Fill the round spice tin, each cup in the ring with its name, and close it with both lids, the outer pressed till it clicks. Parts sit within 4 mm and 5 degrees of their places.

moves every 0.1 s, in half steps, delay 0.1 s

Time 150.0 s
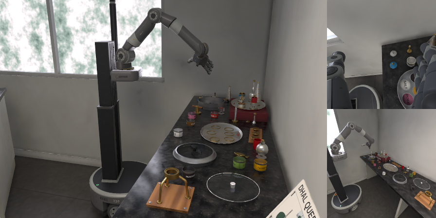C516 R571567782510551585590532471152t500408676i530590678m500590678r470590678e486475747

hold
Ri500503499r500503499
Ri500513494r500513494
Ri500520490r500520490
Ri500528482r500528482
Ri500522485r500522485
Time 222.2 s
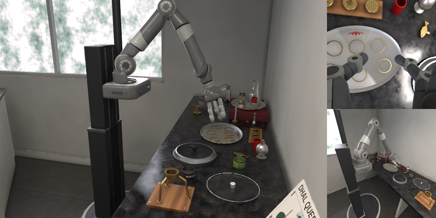C516 R580614598537589473465487407059t500458676i530622659m500540678r470625657e506472648

R503500391499512504500
R503498391499512504500
R505498391499512503500
R505500391499512503500
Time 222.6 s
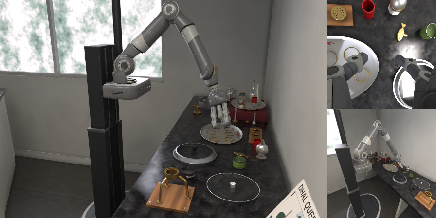C516 R581614573532590470457486411059t500458676i530622659m500540678r470625657e512478640

R505500391499512503500
R505498391498512501500
R503498393497512499500
R503502391497512499500
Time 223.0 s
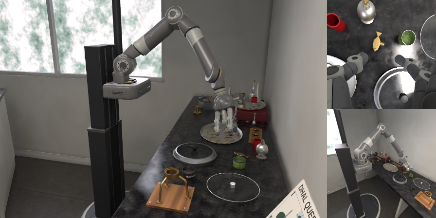C516 R582614549528590467449485415059t500458676i530622659m500540678r470625657e518485630

R505504391497510499500
R504512401496510499500
R502520415496510499500
R503526440497508499500
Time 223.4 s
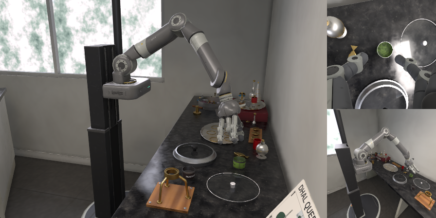C516 R582617526525590463442483420059t500458676i530622659m500540678r470625657e523496619

R502530468497504497500
R500524487
hold
hold
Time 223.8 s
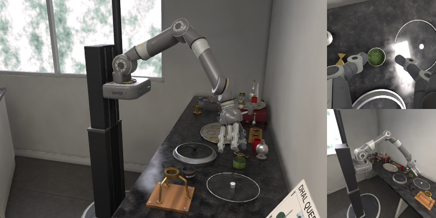C516 R582621521525589462441483421059t500458676i530622659m500540678r470625657e524500615

R501500502500502500500
hold
hold
R498504501t500499500
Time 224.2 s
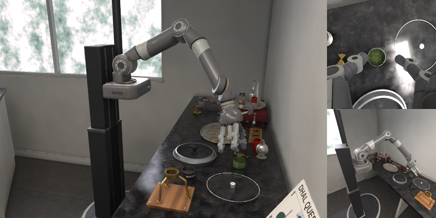C516 R582621522525589461440483422059t500458676i530622659m500540678r470625657e525500616

R499526503500498500500t500497500m500503500
R501550504
R503560503m500502500
R500556500
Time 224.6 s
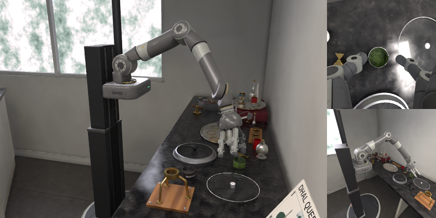C516 R583629522525589462441483421063t500456676i530622659m500542678r470625657e525503614

R498540501
R498522501
hold
hold
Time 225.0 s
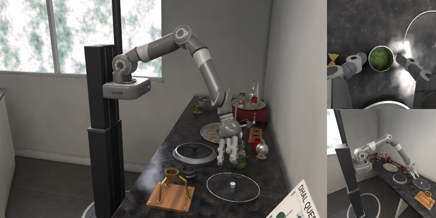C516 R582636522525589462441483421063t500456676i530622659m500542678r470625657e527508611

R500500500
hold
Rt500504500i500502498m500496500
Rt500505500m500495500
Rt500505500m500495500
Rt500505500m500495500
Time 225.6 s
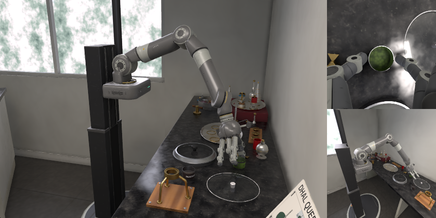C516 R582636522525589462441483421057t500459676i530622660m500539678r470625657e527508611

Rt500505500m500495500
Rt500506500m500495500
Rt500501500m500498500
Rt500504499i500501499m500494499r500497502
R500498500t500505499i500497502m500491498r500493506
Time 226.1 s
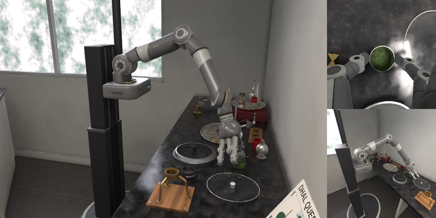C516 R582636522525589462441483421051t500462676i530621660m500536679r470624657e527508611

R500496500t500506499i500494505m500490498r500493506
R500488500i500494504r500492506
R500466500i500497502r500492506
R501440502i500498501m500492498r500492506
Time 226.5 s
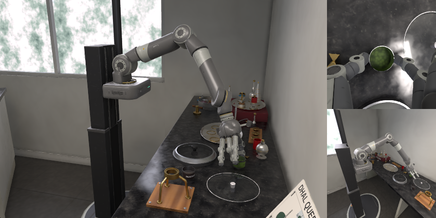C516 R583633522525589462441483421049t500462676i530611668m500535678r470615665e526506612

R500420519500496500500i500501499r500492505
R502412542500490500500i500502498r500492505
R505426570501488502500
R509450592501486502500r500493504
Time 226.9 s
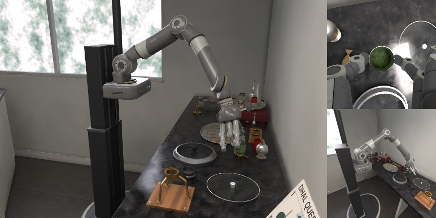C516 R583615531528589463446483418049t500462676i530606672m500535678r470606671e521492621

R513474604501486502500
R512486608500488500500
R510494609500488500500
R510498609501488502500
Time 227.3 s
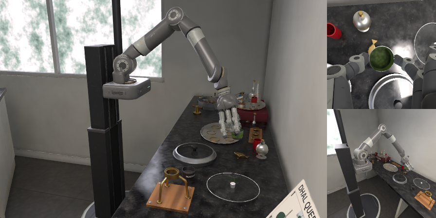C516 R586611552531589465453483413049t500462676i530605672m500534678r470601673e518485630

R511500611501488502500
R512500608500486500500
R512500608502486499500
R509500607503488501500
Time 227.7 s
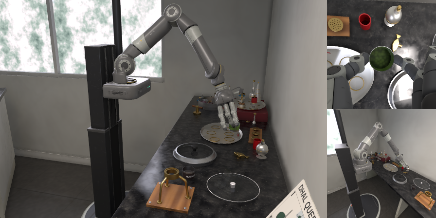C516 R588611579534589469463483409049t500462676i530605672m500534678r470601674e513479646

R510500609501488502500
R511502611500488500500
R511500611500488500500
R509500607500486500500
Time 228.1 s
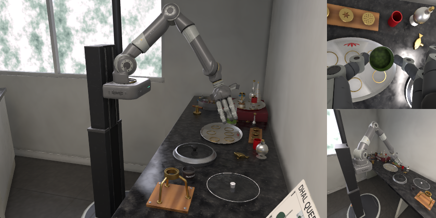C516 R591611601537589472471483406049t500462676i530605672m500534678r470601674e511478657

R511500606500486500500
R512500608500488500500
R510500609501488502500
R510500609501486502500
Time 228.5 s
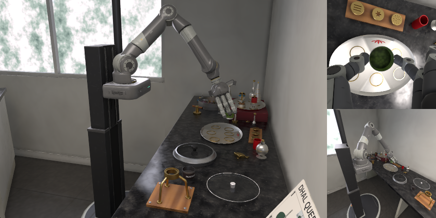C516 R593611625539589476480482404049t500462676i530605672m500534678r470601674e507478671

R510500609500486500500
R512500608502488499500
R512500608502488499500
R510500609500486500500
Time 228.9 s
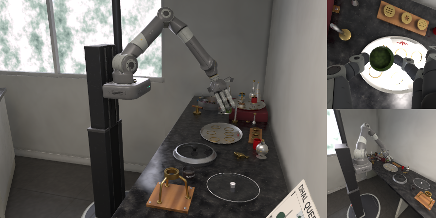C516 R596611652541589481491483402049t500462676i530605672m500534678r470601674e500482688

R509500607500486500500
R510500609500488500500
R512500608500488500500
R512500608499486498500
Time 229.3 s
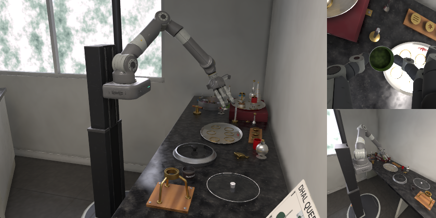C516 R599612677543589485501482402049t500462676i530605672m500534678r470601674e494487701

R510500609501486497500
R509498607502488499500
R509498607500488500500
R512500608500486500500
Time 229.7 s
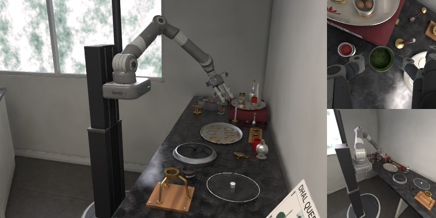C516 R601611701544589489511482402049t500462676i530605672m500534678r470601674e489494710

R512500608502486499500
R511500606502488499500
R510500609500488500500
R510498609500486500500
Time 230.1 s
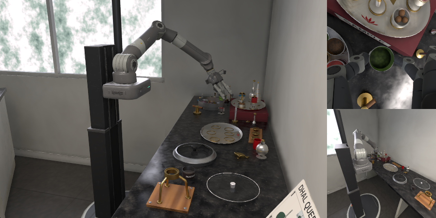C516 R604612726545589493520482404049t500462676i530605672m500534678r470601674e488502717

R510498609502486499500
R511500606502486499500
R511502606502486499500
R511506606502488499500
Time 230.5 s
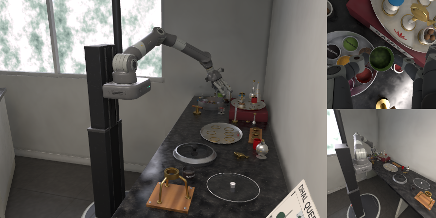C516 R606612747545589497529482406049t500462676i530605672m500534678r470601674e488510721

R511514593502488499500
R507524576502490499500
R506530547501492497500
R504530524501494497500
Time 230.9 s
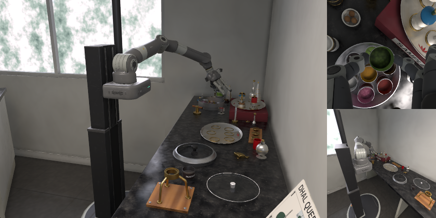C516 R609617767546589501537482409049t500462676i530605672m500534678r470601674e493525723

R501516508502496499500
R500504500
hold
hold
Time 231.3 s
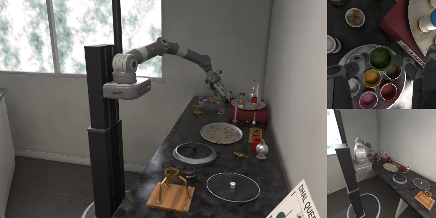C516 R609619768546589502538483409049t500462676i530605672m500534678r470601674e494526723

R500524500
R498550501t500505499i500507495m500494499r500502499
R499560498i500508494m500495499r500504498
R500552500t500504499i500510493r500506497e505540507
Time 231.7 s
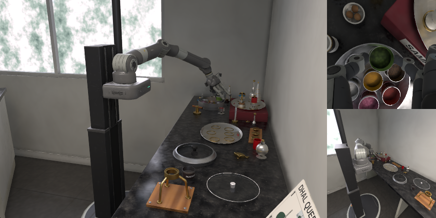C516 R609627768546589502538483409049t500462676i530605672m500535678r470601673e495530723

R499538498i500510493m500496499r500507496
R497524499i500509493r500506496
R500514500i500507494r500505496
R500508500t500503499r500504497
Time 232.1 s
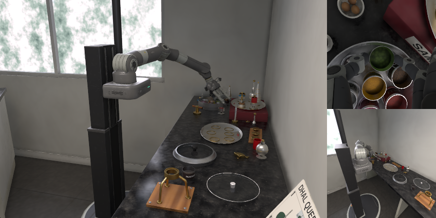C516 R609634768546589502538483409050t500463676i530612667m500535678r470609669e495536724

R500502500i500506495r500504497
Ri500507495
Rr500503498
hold
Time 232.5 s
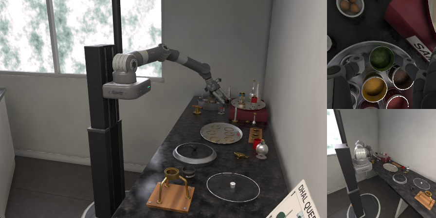C516 R609635768546589502538483409050t500462676i530615665m500535678r470613666e496537724

R499500498t500502500i500503498m500497500
R499502498t500501500i500499501m500499500r500499500
R500502500t500499500i500497502m500501500r500499501
Rt500498500m500502500
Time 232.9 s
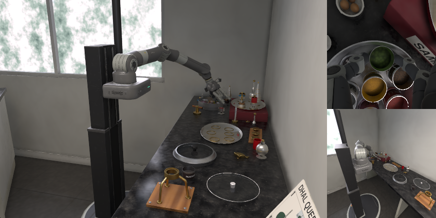C516 R609635768546589502538483409051t500462676i530617664m500536678r470613666e496537724

Rt500496500m500503500
Ri500499501m500503500
R500498500t500497500i500502499r500502498
R500486500i500506495r500507495
R499472498500502500500i500508494r500509493
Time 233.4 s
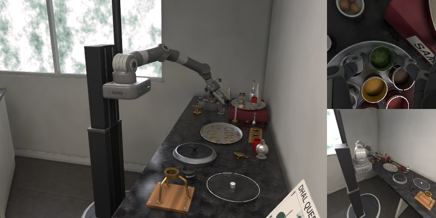C516 R609634768546589502538483409058t500458676i530616665m500539678r470616664e496536724

R499458498i500505496r500508494
R498448494498502501500i500505496r500504496
R492432475499510503500i500505496r500503497
R483426451501518502500
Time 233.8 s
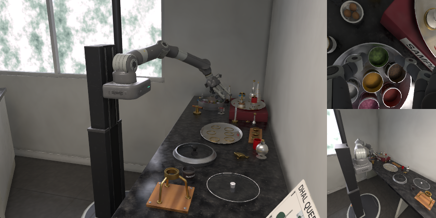C516 R608623766545589500535483408058t500458676i530622660m500540678r470623658e493528724

R476438424501520502500
R470462407499520503500
R469482399498520501500
R469492397498520501500
